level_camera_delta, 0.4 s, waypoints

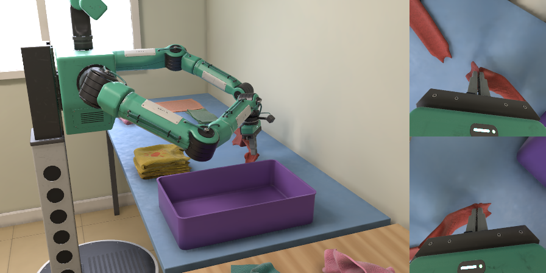R 190 662 1631, 12 99 -6, -41 0 -91, 2. L 181 661 1811, 11 99 7, 53 0 -85, 3. Base. Camera 740, -1 34 94, 100 2 0

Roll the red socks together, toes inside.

R494478563500500500498 L490477565500500500497 B500500500
